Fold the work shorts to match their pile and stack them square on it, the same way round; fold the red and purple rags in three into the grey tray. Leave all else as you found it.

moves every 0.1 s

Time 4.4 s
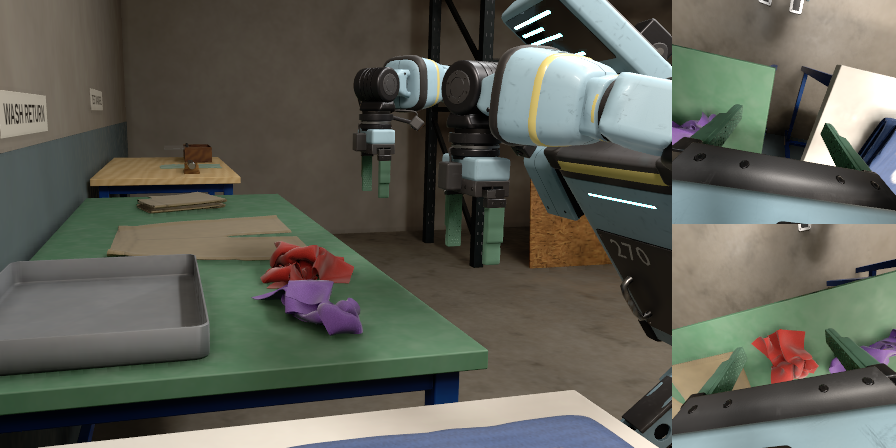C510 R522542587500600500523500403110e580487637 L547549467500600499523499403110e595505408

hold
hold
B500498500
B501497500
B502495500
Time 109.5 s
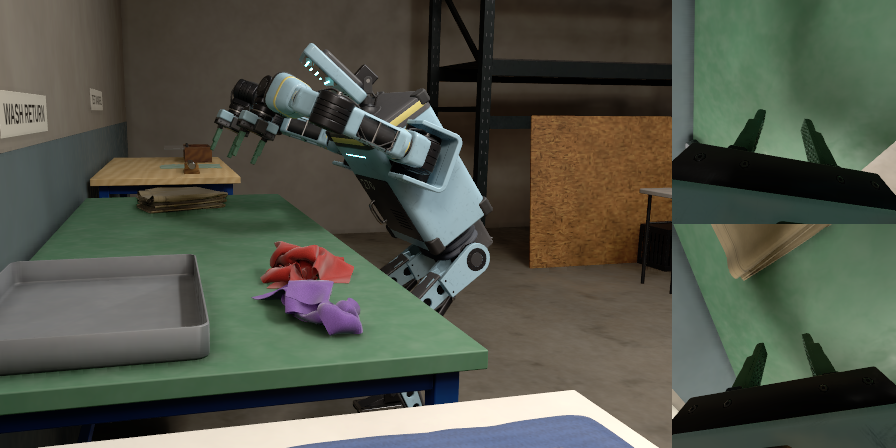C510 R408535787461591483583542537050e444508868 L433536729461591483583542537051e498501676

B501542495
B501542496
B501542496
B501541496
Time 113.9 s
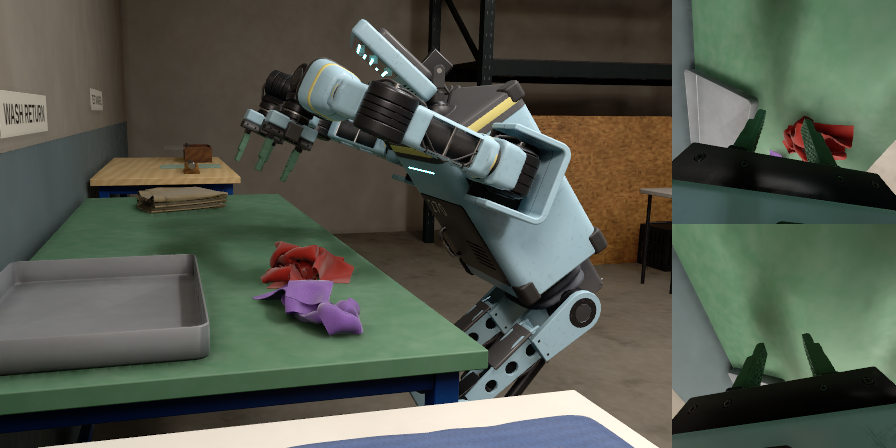C510 R445535671460591487586542528050e489508748 L464537611460591487586542528051e524501552

hold
hold
hold
R505502494501499498500 L506501491500501498500
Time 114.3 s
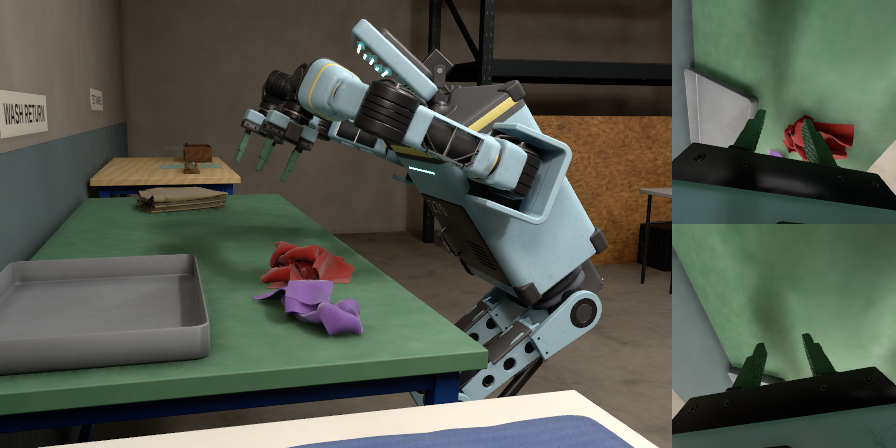C510 R445535671460591487586542528050e489508748 L465537610460591487586542528051e524501551

R510504485502498496497 L513502480501503496497
R514506478502497496500 L517503473502504495500
R517507477502497496500 L518503471501503495500
R519509476502497495500 L520504470501503495500
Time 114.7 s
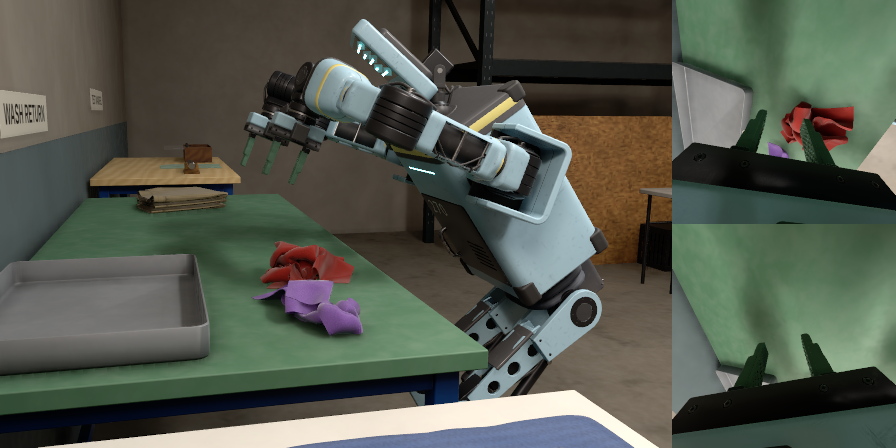C510 R451537663465593488587537533047e487507741 L471538600465593490590536525048e529504542

R520510474501498495500 L522505468501503495500
R521511471501498495500e494497477 L523506466501503495500
R523511470502497495500 L523505466501503495500
R523512470502497495500 L523506467501503495500
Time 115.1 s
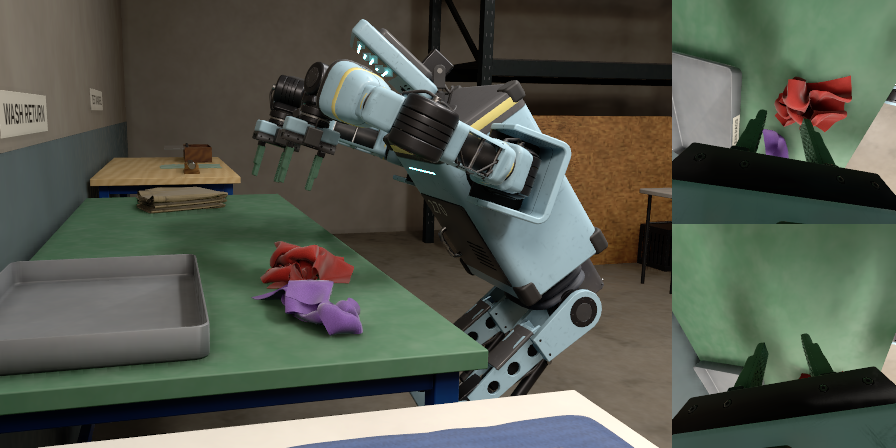C510 R460541651473596489588529536047e484507731 L481540586471596493593530521048e539508529

R523513470502497496497 L523507468501503495497e528508476
R523513471501497496500 L521507471501503495500e527507479
R524513471501497495500 L520506473501503495500e524507483
R524514472502497495500 L519507476501503495500e523507485
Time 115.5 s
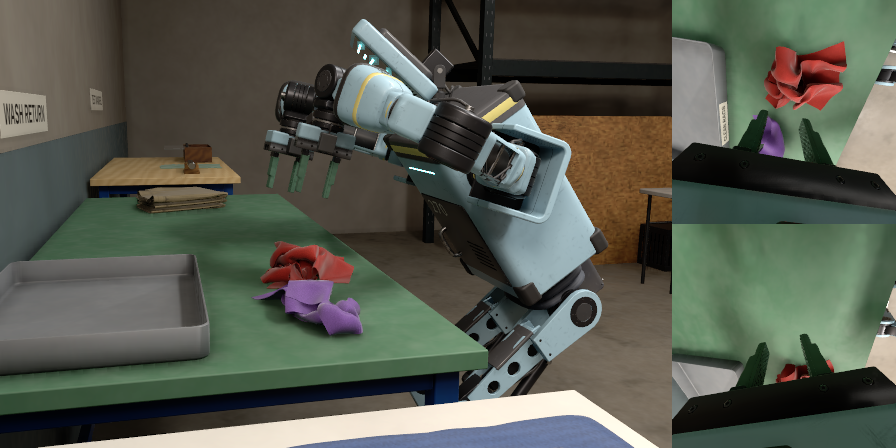C510 R470547638480597491588522541044e481507719 L490543573478597496596522517045e551511520

R524514472503496495500 L518507478501503495500
R526515471503495495500 L518508479500503494500
R527516470502494495500 L518510480500503494500
R528518470502494495500e502505467 L517511481500503494500
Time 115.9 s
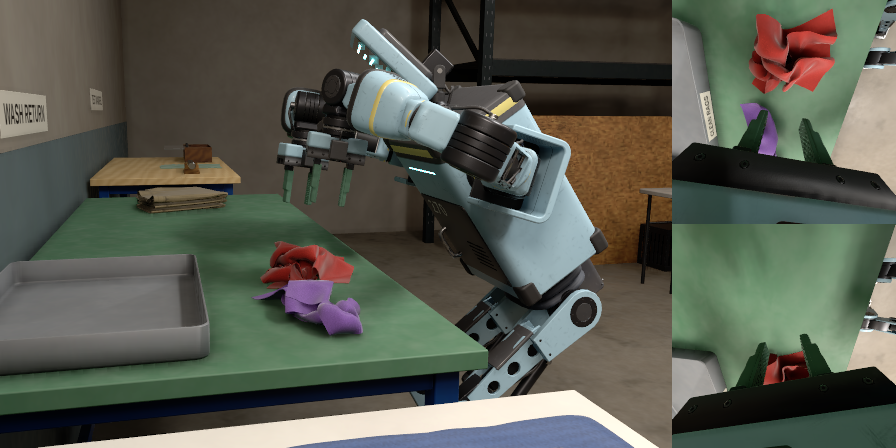C510 R480554626487599494587514548044e481510705 L498546564486599498598515512045e559515515

R528518471503495495500 L517511482501503494497
R526519473503495495500 L516511484501503494500
R524520475503495495497 L514511485500503494500
R520520479503495495500 L512510487500503493500
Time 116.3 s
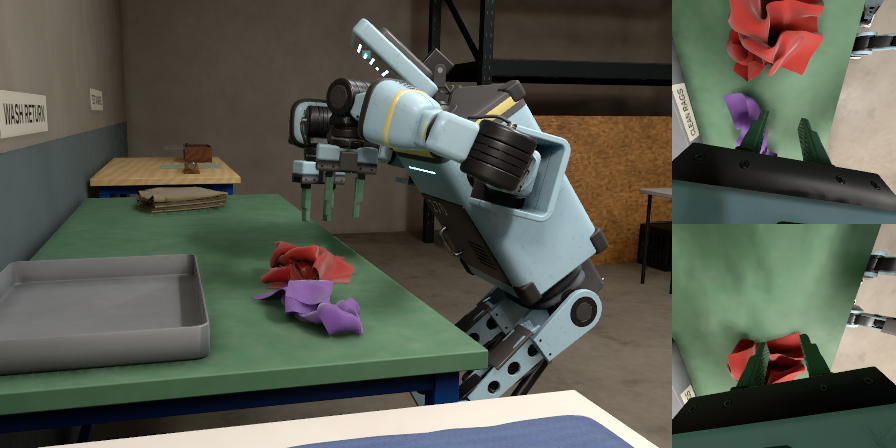C510 R490561615494600497584506554043e483514691 L504550558493600499599507509042e566518512

R515521483502495495500 L510509490501503494500
R511523487501496497500 L507508492
R508525490e502512489 L506507493
R506523493500500500500e501510494 L504506494
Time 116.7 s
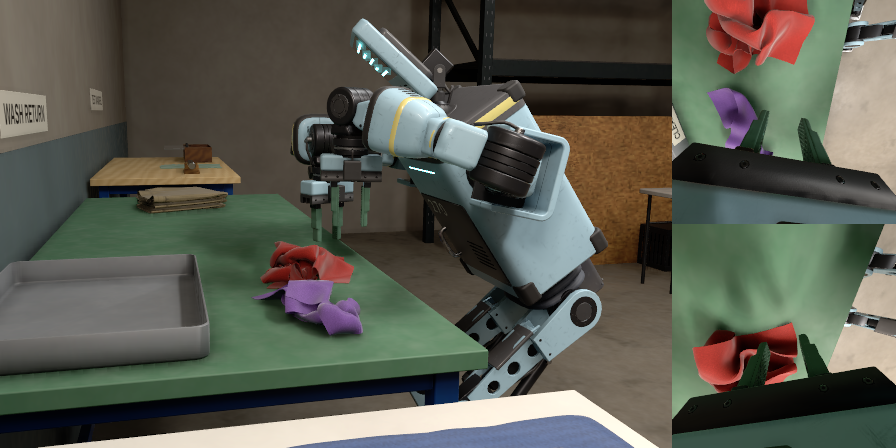C510 R497572608500600500580500559041e484519683 L508554553500600500600500505042e569520510

R504520496e501507495 L503504496
R502511498e500505499 L501502498
hold
R500500500
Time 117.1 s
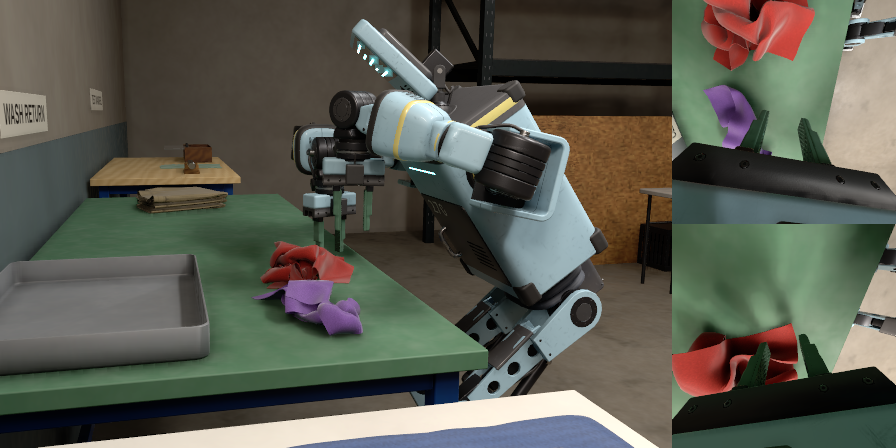C510 R498577607500600500581500559041e484522682 L509556552500600500600500505042e571521510

hold
hold
R500503499
R500505499
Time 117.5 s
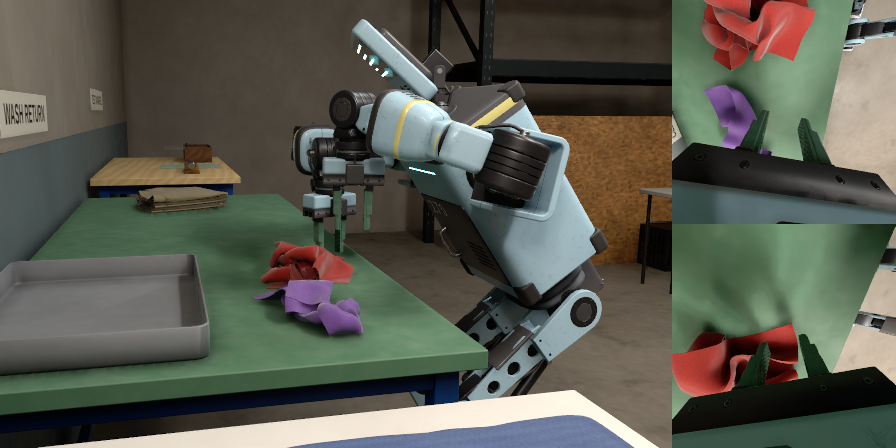C510 R498578606500600500581500559041e484522682 L509556552499600500600500505042e571521510

R501507498
R501508498
R501508498
R500506499
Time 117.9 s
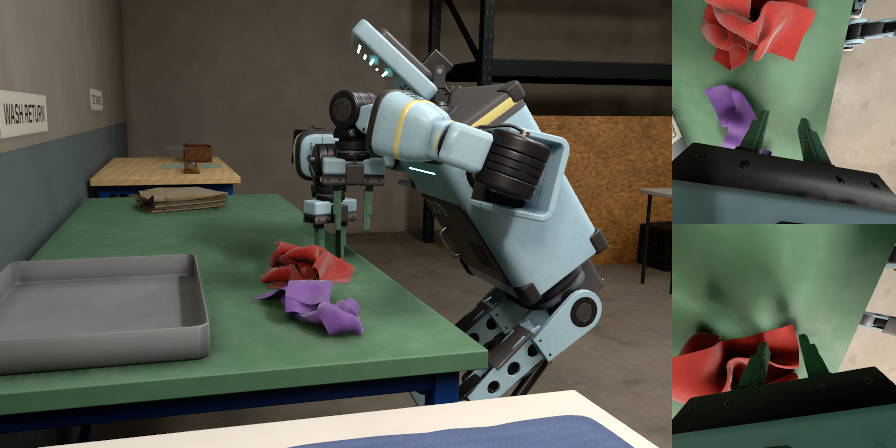C510 R498581605500600500581500559041e484524681 L509556552499600500600500505042e571521510

R500504500
hold
R500500500
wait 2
R500501500
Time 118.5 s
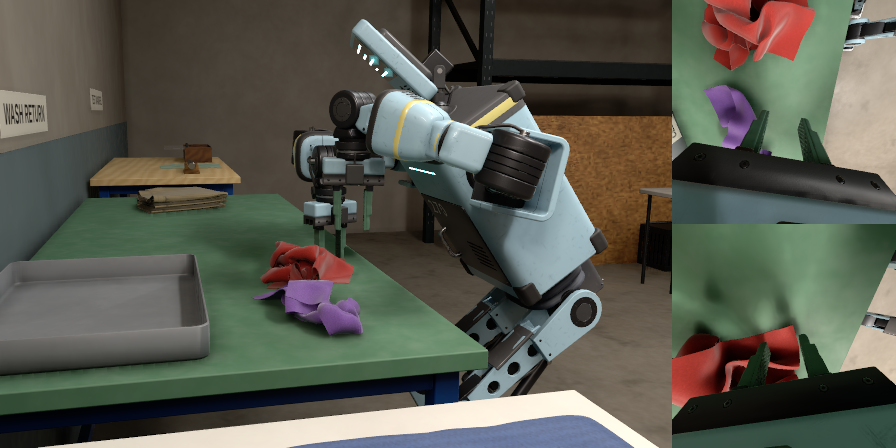C510 R498581605500600500581500559041e484525681 L509556552499600500600501505042e571521510

R500503500
R500503500
R500503500
R500503500
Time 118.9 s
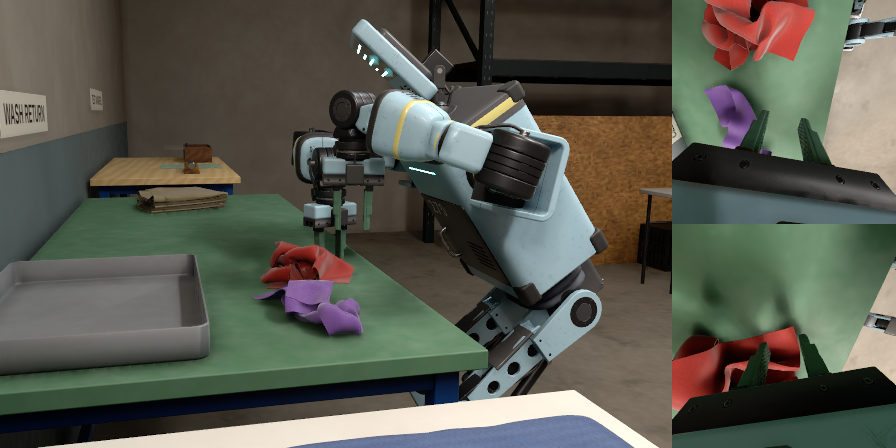C510 R498583605500600500581500559041e484525681 L509556552499600500600501505042e571521510

R500504500
R500503500
R500503500
R500503500
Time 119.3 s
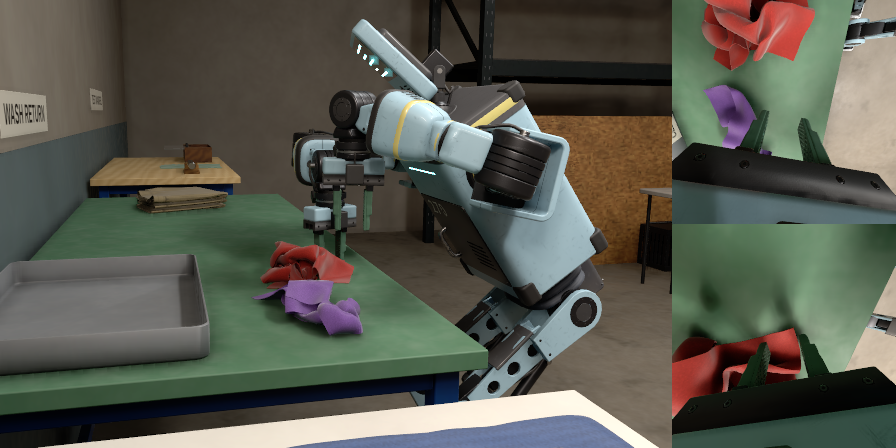C510 R498584605500600500581500559041e484526681 L509556552499600500600501505042e571521510

R500503500
R500503500
R500503500500500500495
R499503499
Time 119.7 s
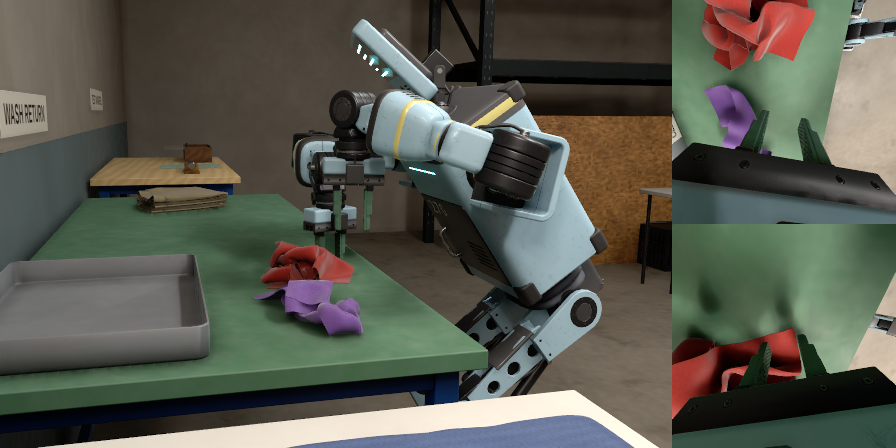C510 R498585605500600500581500559036e484527681 L509556552499600500600501505042e571521510

R498504499500500500491
R498503498
R498503498500500499495
R498503498
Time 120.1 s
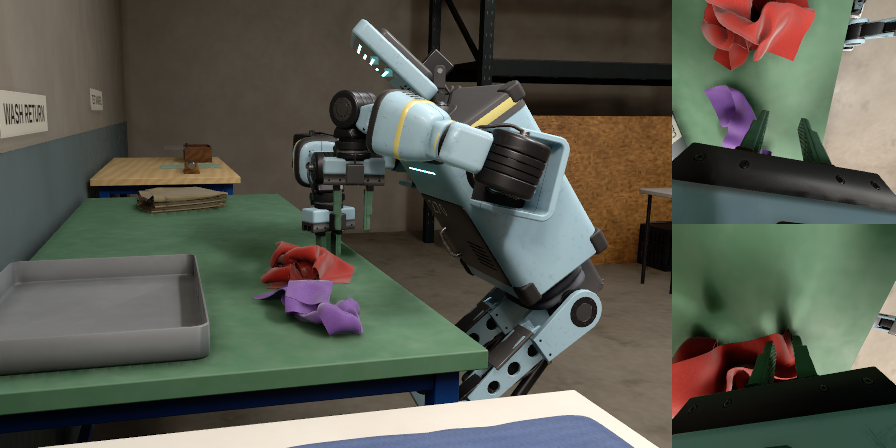C510 R497585605500600499581500559024e484527681 L509556552499600500600501505042e571521510

R498503499500499500494
R497503498 L500500500
R497503498501500500494
R497503498
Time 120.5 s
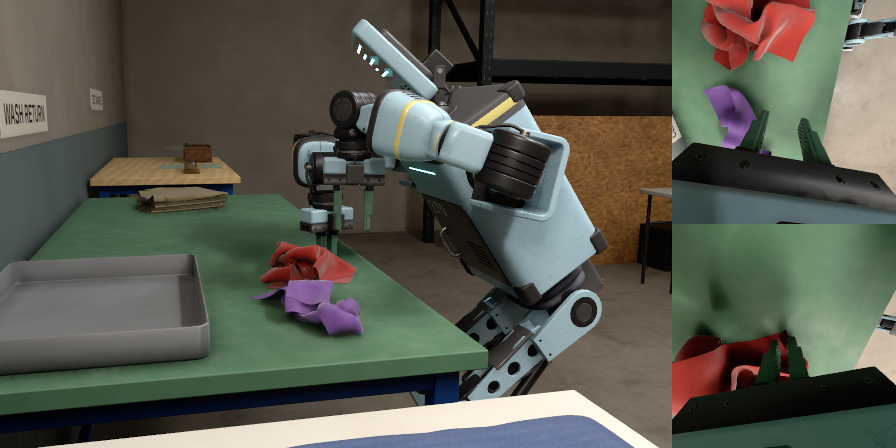C510 R496585604500600500581500559012e485527680 L509556552499600500600501505042e571521510

R498503499500500500496
R497503498
R497503498
R497503498
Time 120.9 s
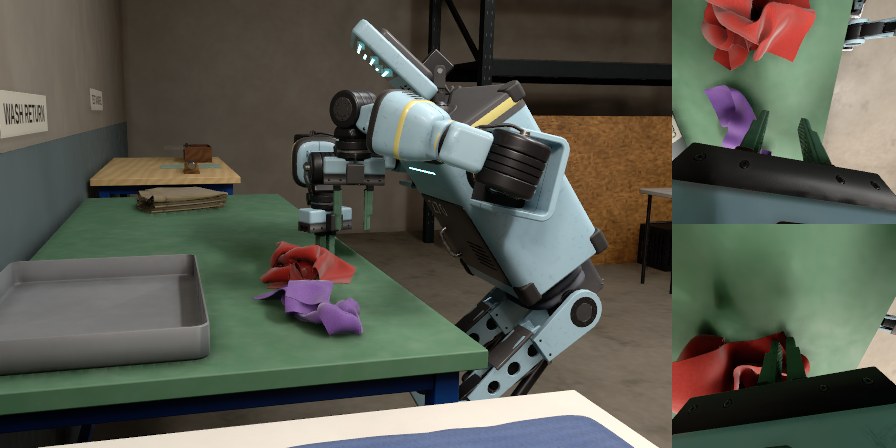C510 R495585603500600500581501559008e485527680 L509556552499600500600501505042e571521510

R497503498
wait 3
R499502500
hold
R499503500
hold
hold
